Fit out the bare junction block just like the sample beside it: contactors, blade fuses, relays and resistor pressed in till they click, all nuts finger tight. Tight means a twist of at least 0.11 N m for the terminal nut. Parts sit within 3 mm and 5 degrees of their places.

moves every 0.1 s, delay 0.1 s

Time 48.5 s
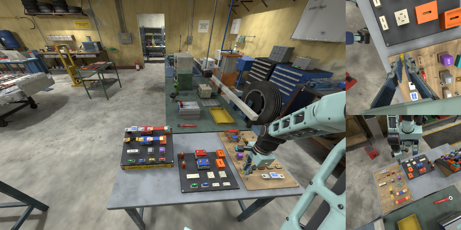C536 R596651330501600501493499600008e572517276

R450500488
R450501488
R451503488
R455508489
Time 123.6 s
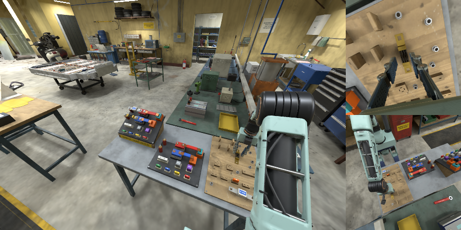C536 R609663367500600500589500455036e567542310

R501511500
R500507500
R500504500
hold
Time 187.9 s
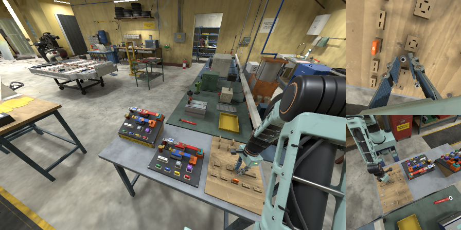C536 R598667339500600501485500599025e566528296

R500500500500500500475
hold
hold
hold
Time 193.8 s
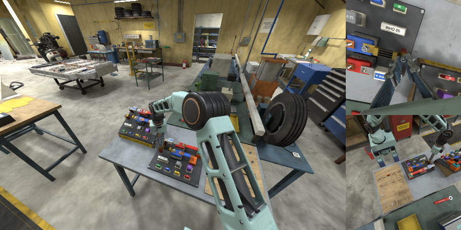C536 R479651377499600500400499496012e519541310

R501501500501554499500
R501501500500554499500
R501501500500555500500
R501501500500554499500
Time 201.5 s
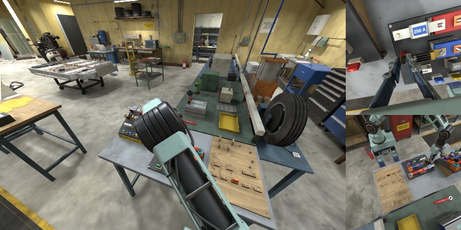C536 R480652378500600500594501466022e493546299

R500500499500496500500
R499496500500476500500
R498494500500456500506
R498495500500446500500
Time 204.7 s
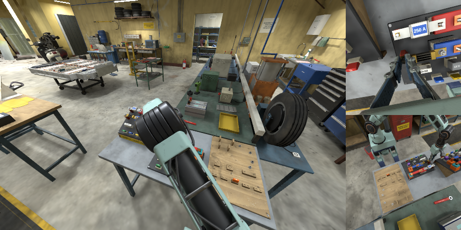C536 R480653378500600500594500465012e493546299

R501500501500500500500
R501500501500500500510
R501500501500500499505
hold
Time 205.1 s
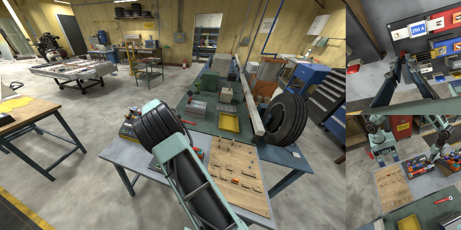C536 R480653378500600500593500464016e493546299

R499501499
R499500499500496500500
R498497499500477501500
R498494500500456501506
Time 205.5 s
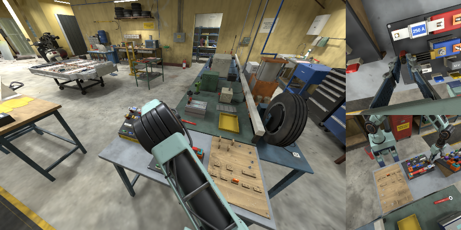C536 R480653378500600500596500471017e493546299

R498495501500447500500
R497498500500444500500
R497500499500444500500e511496503
R498500498500445500500
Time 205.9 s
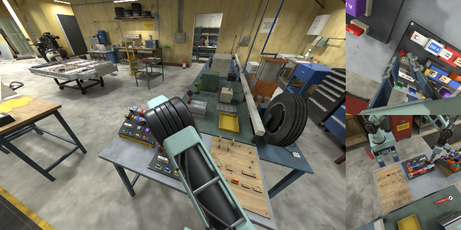C536 R479651378500600500588500548023e499543301

R498502498500445500500
R499503498500444500500
R499504497500445500500
R499504497500449501500e510498505
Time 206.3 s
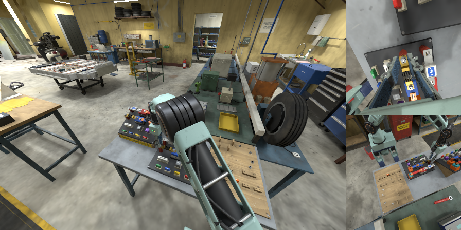C536 R478651377500600501523499597023e504542303

R500503498500468501500
R500501500500488500477
hold
R500500500
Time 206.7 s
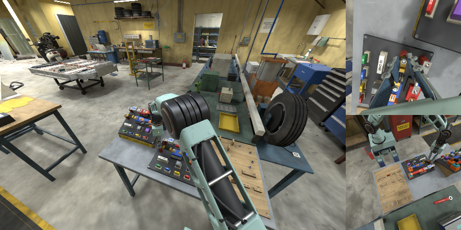C536 R478652376500600501483499599017e507541304

hold
hold
hold
R500500500500504500500
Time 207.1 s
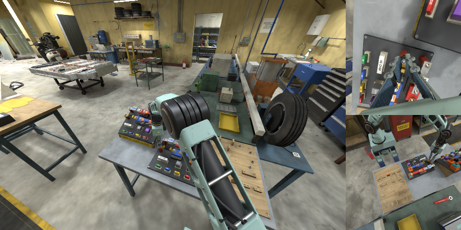C536 R478652376500600500483499599012e507541304

R500500501500524500500
R501500502500544500500
R501500503500553500500
R502500503500556500500
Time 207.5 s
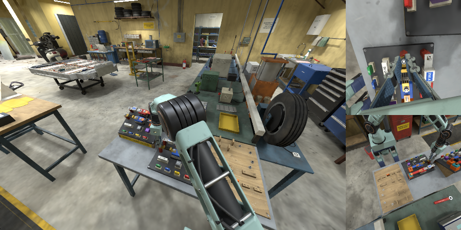C536 R478652377500600500527500596012e505542303

R502500502500556499500
R502500502500556499500e484506494
R503500502500555500500
R503500501500555500500
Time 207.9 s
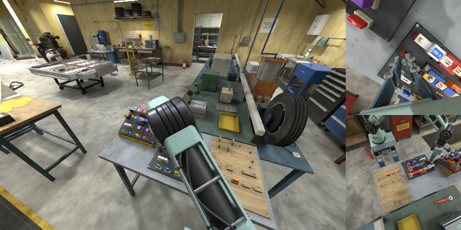C536 R479652378500600500590500543012e499544301

R503500501500555499500
R503500500500552499510e485506494
R502500500500532499505
hold
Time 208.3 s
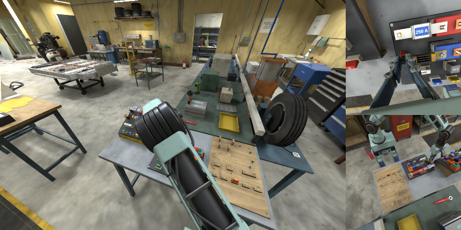C536 R480653378500600500595500468017e494546299

R500500500500501500500
R500500500500496500500
R499496500500476500500
R498493500500455500506
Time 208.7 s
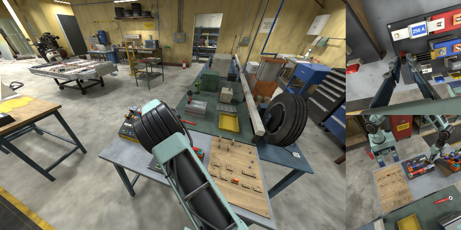C536 R480652378500600500598500479017e494546299

R498494500500446500500
R497499499500445500500e511496504
R496500499500445500500
R497500498500445500500
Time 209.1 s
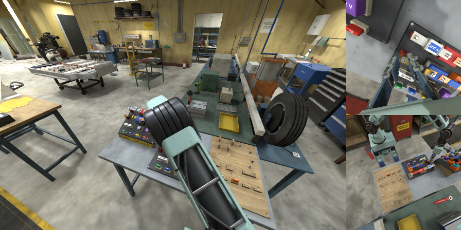C536 R479651378500600500588500548023e498543300

R499501498500445500500
R499504498500444500500e511497506
R499505498500444500500e511498506
R499505497499449500500e511499506
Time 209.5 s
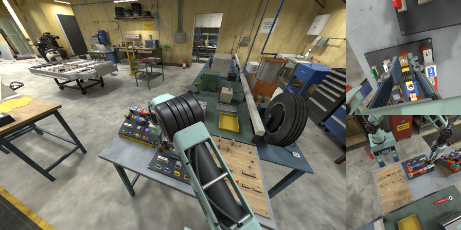C536 R478652377500600501523499597023e503542303

R500502498499468500500e508499503
R500501499500489501477
hold
R500500500500500500500
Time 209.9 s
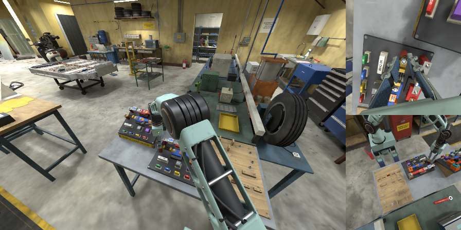C536 R478653376500600500484500599019e507541304

hold
hold
hold
R500500500500504500500
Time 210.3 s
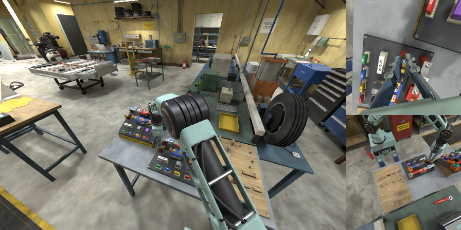C536 R478653376500600500484500599012e507541304

R500500501500524500500
R500500502500544500500
R501500503500553500500
R501500503500555499500e484505494
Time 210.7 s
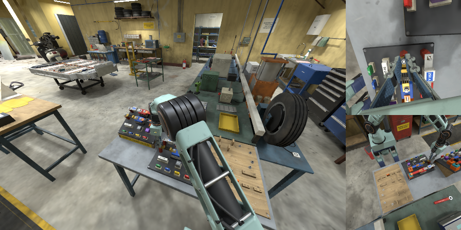C536 R478653377499600500538500592012e504542303

R502500502500555499500
R502500502500555500500
R503500502500555500500
R503500501500555499500e485507493
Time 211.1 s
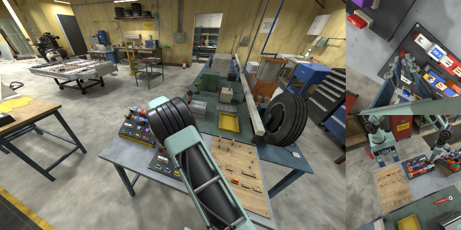C536 R479653378499600500590501543012e499544302

R503500501500555499500
R503500500500552499500
R502499500500533499500
hold
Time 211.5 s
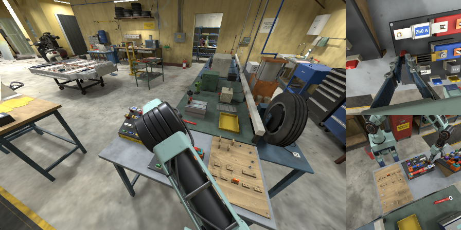C536 R480653378500600500594500466012e493546299

hold
hold
R501499501500500500510
R501499501500500500505
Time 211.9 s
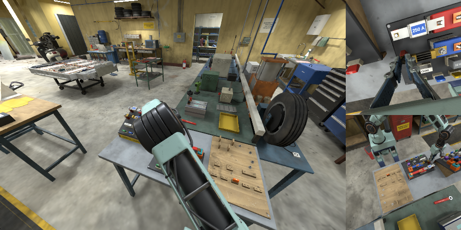C536 R480652378500600500593500464014e493546299

hold
R500501499
R499499499500487500500
R498494500500465500500
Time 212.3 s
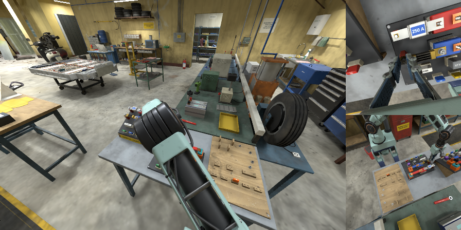C536 R480652378500600500594500467017e493546299

R498493500500450500506e510493502
R497497500500446500500e509495503
R496500499500445500500
R497500499500444500500
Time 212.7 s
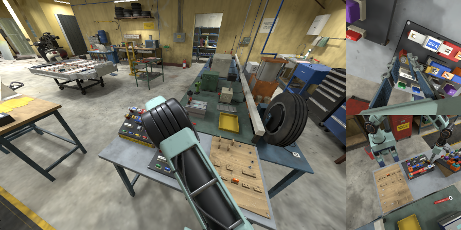C536 R479651378500600500592500538023e497544300

R499501498500444500500
R499503498500445500500
R499504498500445501500e511497505
R499504497500445500500
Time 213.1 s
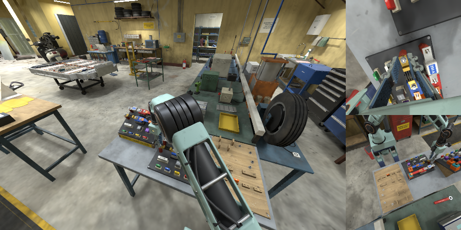C536 R478651377500600501533499594023e503542302

R499504497500457500500
R500502499500480500500
R501500500500495500477
hold
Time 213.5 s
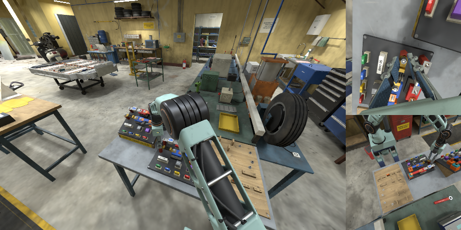C536 R478653376500600501484499599022e507541304

hold
hold
hold
hold
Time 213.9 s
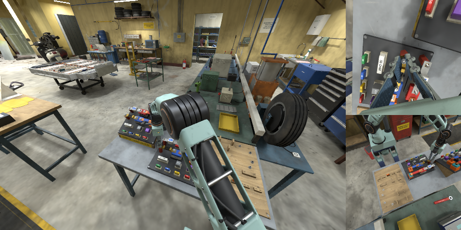C536 R478653376500600501484499599012e507541304

R500500501500512500500
R500500502500534500500
R500501503500550500500
R501501503500555500500
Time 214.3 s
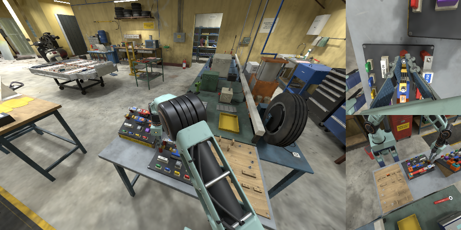C536 R478653377500600500518500598012e505542304

R501501503500556500500e485506495
R502501503500555500500
R502501502500554500500
R503501502500555499500
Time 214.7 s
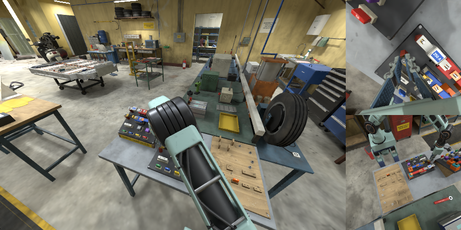C536 R479653378500600500585500553012e499544302

R503501502500556499500e485506494
R503501501500555500500
R503500501501543500510
R502500501501521499505
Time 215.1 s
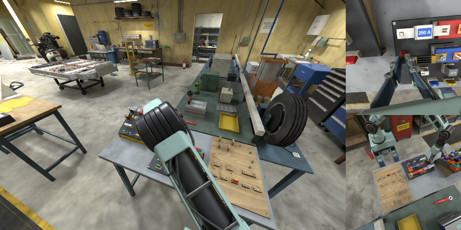C536 R480653378499600500597501474012e494546300

R501501500500505499500
hold
R499498500500487500500
R498493500500465500500
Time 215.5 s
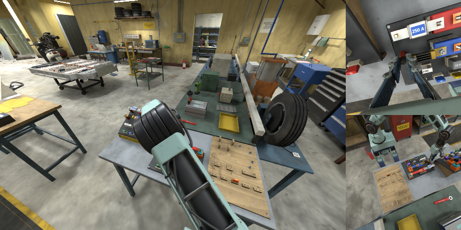C536 R480653378500600500596500472017e493546299

R498492500500450500506e510494502
R498496500500445500500
R497500499500445500500
R497500499500445500500
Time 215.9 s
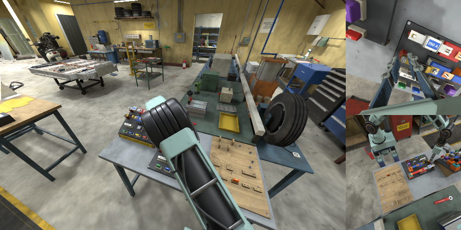C536 R479650378500600500592500539023e497544300

R498501498500445500500
R499503498500444500500e511497505
R499504498500445500500
R499505497500445500500
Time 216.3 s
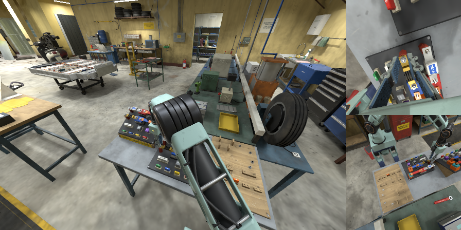C536 R478652377500600501523499597023e504542303

R500504497500457500500
R500502499500479500500
R500500500500495500477
R500500500
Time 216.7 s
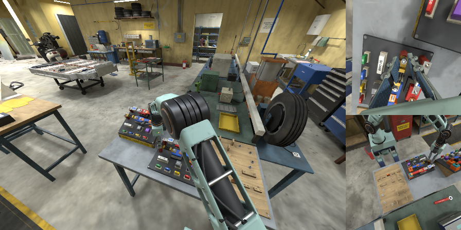C536 R478652376500600501483499599023e507541304

hold
hold
hold
hold
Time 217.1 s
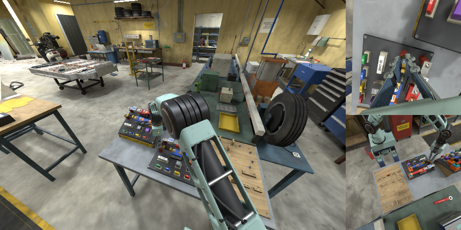C536 R478652376500600501483499599012e507541304

R500500501500513500500
R500500502500535500500
R500500503500550500500e485505495
R501500503500554500500
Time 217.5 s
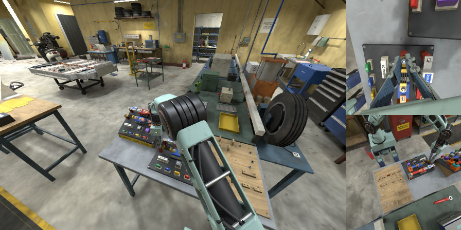C536 R478653377500600500518500598012e505542304

R501500503500555500500
R502500502500556500500
R502500502500556500500
R503500502500555500500e485506494
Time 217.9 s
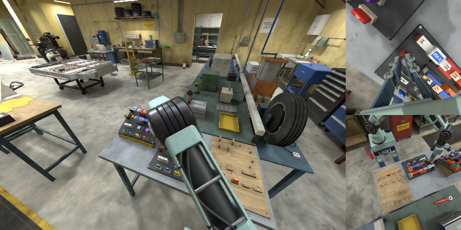C536 R479653378500600500590500543012e498544301

R503500501500555499500
R503500501500555499500
R503500501500542499500
R502500501500521500500
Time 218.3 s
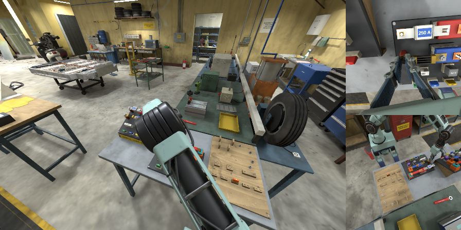C536 R480653378500600500597500474012e494546299

hold
hold
R501500501501499499510
R501500501501499499505
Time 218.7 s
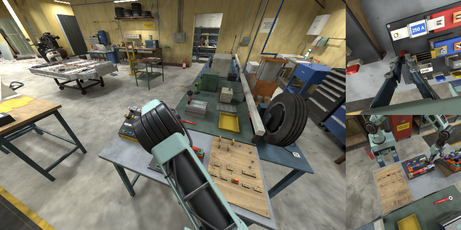C536 R480653378500600500593500464014e493546299

hold
hold
R499500499500496500500
R498496499499477500500
